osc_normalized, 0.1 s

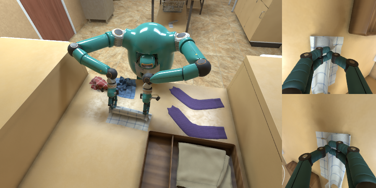R 504 -173 58, 47 0 -88, -88 0 -47, 0, tips 0 -4 142, 12 7 144, -12 6 145. L 509 58 58, 48 -1 -88, 88 0 48, 0, tips 0 2 142, 12 -5 146, -12 -3 144. Base. Camera 1015 179 878, -62 -17 -77, -21 98 -5

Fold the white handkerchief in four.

[-0.026, -0.005, 0.041, -0.005, -0.014, 0.000, 1.00, 0.000, 0.000, 0.000, 0.000, 0.000, 0.000, 0.000, 0.000, 0.000, -0.019, -0.002, 0.041, 0.000, 0.000, 0.000, 0.99, 0.000, 0.000, 0.000, 0.000, 0.000, 0.000, 0.000, 0.000, 0.000, 0.000, 0.000, 0.000]
